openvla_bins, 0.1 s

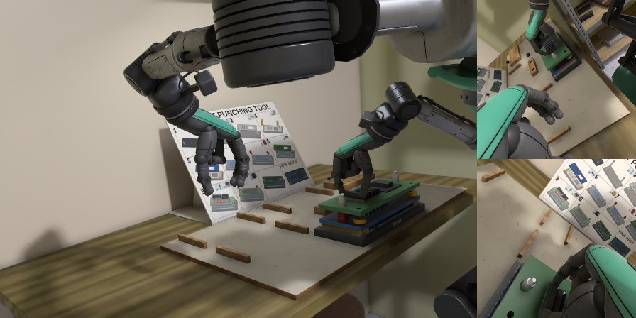R 246 68 985, 5 98 21, -69 -12 71, 23, tips 15 20 124, 15 71 126, 7 45 63, -10 43 56, -22 42 51. L -26 40 761, 9 98 18, -72 19 -67, 48, tips 15 -15 124, 23 -78 125, 7 -78 126, -10 -40 66, -21 -39 59. Base. Camera 1178, -9 -98 -18

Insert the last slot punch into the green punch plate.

128 130 128 128 128 128 21 128 128 128 128 128 128 128 128 128 128 128 128 128 128 128 128 128 128 128 128 128 128 128 128 128 128 128 128 128 128 128 128 128 128 128 128 128 128 128 128
